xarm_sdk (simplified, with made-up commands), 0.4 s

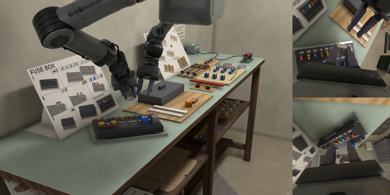R 231 -130 128, 0 61 -79, -100 -8 -6, 36. L 253 -33 150, 1 -62 -79, -93 -29 21, 27. Base. Camera -314 1338 649, 32 -89 -33, -94 -34 1
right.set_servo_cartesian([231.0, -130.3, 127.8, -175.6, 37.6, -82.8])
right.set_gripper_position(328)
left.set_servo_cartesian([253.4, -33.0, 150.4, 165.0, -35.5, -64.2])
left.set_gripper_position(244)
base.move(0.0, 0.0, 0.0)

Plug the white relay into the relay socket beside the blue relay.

right.set_servo_cartesian([178.7, -199.3, 107.4, -173.4, 24.5, -73.9])
left.set_servo_cartesian([238.4, -14.2, 132.7, 159.5, -11.6, -26.1])
left.set_gripper_position(0)
base.move(0.0, 0.3, 0.0)
